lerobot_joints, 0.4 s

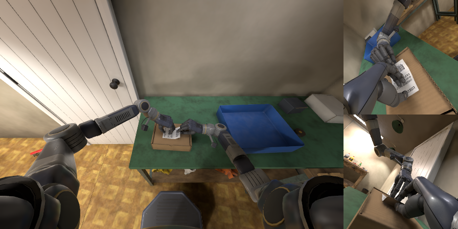R joints 40 31 -60 52 126 -81 -106, 474 -45 104, 4 83 -55, 11 55 83, 0, tips 15 37 124, 16 54 125, 6 45 63, -10 43 56, -22 42 51. L joints 31 64 -92 73 99 -58 -61, 480 30 94, 0 -3 -100, 6 100 -3, 19, tips 16 -30 124, 24 -63 125, 6 -64 125, -10 -40 66, -22 -39 60. Torso joints 646. Base. Head 0 50. Camera 109 1 703, 64 0 -77, 0 -100 0
{"right_j1.pos": 40.4, "right_j2.pos": 31.5, "right_j3.pos": -60.3, "right_j4.pos": 51.6, "right_j5.pos": 125.6, "right_j6.pos": -80.7, "right_j7.pos": -106.2, "right_grip.pos": 0, "right_thumb_x.pos": 15.3, "right_thumb_y.pos": 36.6, "right_thumb_z.pos": 124.1, "right_index_x.pos": 16.4, "right_index_y.pos": 54.0, "right_index_z.pos": 125.1, "right_middle_x.pos": 6.2, "right_middle_y.pos": 44.8, "right_middle_z.pos": 63.0, "right_ring_x.pos": -10.4, "right_ring_y.pos": 43.1, "right_ring_z.pos": 55.7, "right_little_x.pos": -21.7, "right_little_y.pos": 41.8, "right_little_z.pos": 50.6, "left_j1.pos": 31.5, "left_j2.pos": 64.2, "left_j3.pos": -92.0, "left_j4.pos": 73.3, "left_j5.pos": 99.4, "left_j6.pos": -58.3, "left_j7.pos": -61.5, "left_grip.pos": 19, "left_thumb_x.pos": 15.8, "left_thumb_y.pos": -29.8, "left_thumb_z.pos": 124.2, "left_index_x.pos": 23.7, "left_index_y.pos": -63.3, "left_index_z.pos": 124.9, "left_middle_x.pos": 6.3, "left_middle_y.pos": -63.5, "left_middle_z.pos": 124.9, "left_ring_x.pos": -10.0, "left_ring_y.pos": -40.4, "left_ring_z.pos": 66.2, "left_little_x.pos": -21.5, "left_little_y.pos": -39.3, "left_little_z.pos": 59.6, "t1.pos": 645.9, "forward.pos": 0.0, "left.pos": 0.0, "turn_left.pos": 0.0, "pan.pos": 0.0, "tilt.pos": 50.0}

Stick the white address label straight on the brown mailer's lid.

{"right_j1.pos": 40.3, "right_j2.pos": 31.6, "right_j3.pos": -60.3, "right_j4.pos": 51.4, "right_j5.pos": 125.7, "right_j6.pos": -80.7, "right_j7.pos": -106.1, "right_grip.pos": 11, "right_thumb_x.pos": 14.9, "right_thumb_y.pos": 26.7, "right_thumb_z.pos": 124.2, "right_index_x.pos": 14.9, "right_index_y.pos": 62.0, "right_index_z.pos": 125.1, "right_middle_x.pos": 6.2, "right_middle_y.pos": 43.5, "right_middle_z.pos": 70.4, "right_ring_x.pos": -10.4, "right_ring_y.pos": 40.9, "right_ring_z.pos": 63.3, "right_little_x.pos": -20.9, "right_little_y.pos": 39.2, "right_little_z.pos": 57.5, "left_j1.pos": 31.5, "left_j2.pos": 63.2, "left_j3.pos": -92.1, "left_j4.pos": 72.3, "left_j5.pos": 99.5, "left_j6.pos": -58.0, "left_j7.pos": -62.9, "left_grip.pos": 19, "left_thumb_x.pos": 13.9, "left_thumb_y.pos": -29.9, "left_thumb_z.pos": 124.9, "left_index_x.pos": 23.7, "left_index_y.pos": -62.6, "left_index_z.pos": 125.0, "left_middle_x.pos": 6.3, "left_middle_y.pos": -63.7, "left_middle_z.pos": 125.0, "left_ring_x.pos": -10.0, "left_ring_y.pos": -40.1, "left_ring_z.pos": 65.5, "left_little_x.pos": -21.1, "left_little_y.pos": -39.5, "left_little_z.pos": 58.8, "t1.pos": 645.3, "forward.pos": 0.0, "left.pos": 0.0, "turn_left.pos": 0.0, "pan.pos": -0.1, "tilt.pos": 50.0}
